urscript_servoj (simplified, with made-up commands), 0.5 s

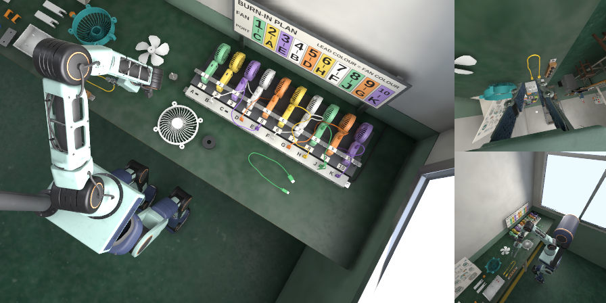R joints -23 45 -17 118 84 65 20, 416 276 110, -9 78 -62, -99 -12 -1, 29. Torso joints 372. Base. Camera 200 -396 1232, 16 12 -98, 52 -85 -1
servoj([-0.3987, 0.7909, -0.3033, 2.0580, 1.4737, 1.1278, 0.3546])
rq_move(201)
set_torso([0.372])
set_base([0.000, 0.000, 0.0000])

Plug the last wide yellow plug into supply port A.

servoj([-0.3990, 0.7964, -0.2943, 2.0689, 1.4942, 1.1333, 0.3381])
